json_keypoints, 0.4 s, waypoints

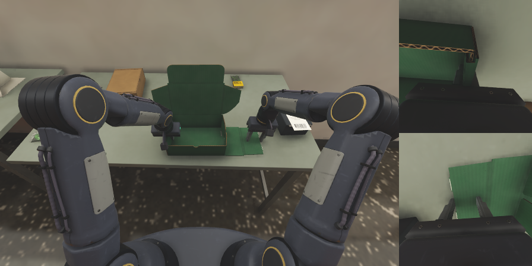R 540 -253 815, 1 7 -100, 0 100 7, 51. L 543 132 821, 33 0 -95, 1 100 0, 9. Base. Head 0 50. Camera 47 -3 1442, 64 0 -77, 0 -100 0
{"right": {"points": [538.9, -261.5, 934.3, 539.4, -288.4, 812.1, 539.7, -217.4, 817.2]}, "left": {"points": [503.9, 132.9, 934.0, 543.1, 147.0, 820.5, 543.0, 117.7, 820.5]}, "base": [0.0, 0.0, 0.000], "head": [0.001, 0.872]}

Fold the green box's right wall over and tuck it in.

{"right": {"points": [539.5, -246.2, 972.9, 540.0, -270.8, 850.4, 540.1, -201.2, 856.3]}, "left": {"points": [501.4, 137.5, 914.4, 542.3, 151.3, 801.6, 542.1, 124.0, 801.5]}, "base": [0.0, -0.1, 0.000]}
